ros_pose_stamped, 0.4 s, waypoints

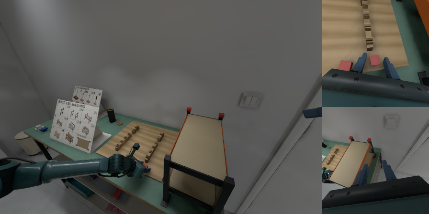R 406 -326 449, 75 14 -65, 21 -98 2, 40. L 479 166 28, 55 -33 -77, -52 -85 0, 48. Base. Head 10 26. Camera 120 16 575, 88 15 -44, 17 -99 0
right_pose: {position: {x: 0.4058, y: -0.3265, z: 0.4490}, orientation: {x: -0.902, y: -0.100, z: -0.418, w: 0.034}}
right_gripper: {position: 0.0398}
left_pose: {position: {x: 0.4795, y: 0.1658, z: 0.0279}, orientation: {x: 0.905, y: -0.254, z: 0.329, w: 0.092}}
left_gripper: {position: 0.0482}
base: {forward: 0.0000, left: 0.0000, turn_left: 0.000}
head: {pan: 0.170, tilt: 0.456}

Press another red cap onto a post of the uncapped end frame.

right_pose: {position: {x: 0.4057, y: -0.3266, z: 0.4499}, orientation: {x: -0.902, y: -0.100, z: -0.418, w: 0.034}}
left_pose: {position: {x: 0.4793, y: 0.1662, z: 0.0276}, orientation: {x: 0.908, y: -0.250, z: 0.324, w: 0.088}}
left_gripper: {position: 0.0005}
base: {forward: -0.0002, left: -0.0004, turn_left: 0.000}
